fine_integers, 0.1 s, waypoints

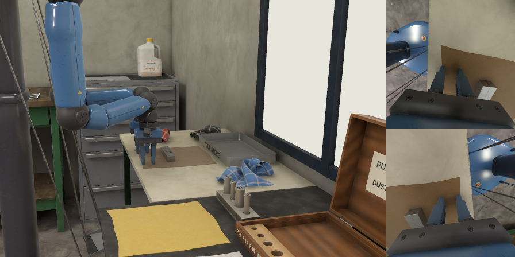R 345 -30 813, 0 1 -100, -100 3 0, 28. L 349 122 813, 0 0 -100, 100 -3 0, 28. Base. Camera 80 -1522 1289, 27 93 -23, 96 -28 1
34513,-3025,81325,-21904,22473,95,2774,34904,12201,81317,-22504,-21893,26,2782,0,0,0

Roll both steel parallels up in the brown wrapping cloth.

34918,-2983,81105,-21760,22633,86,1578,35240,12243,81091,-22495,-21879,82,1779,2,0,0
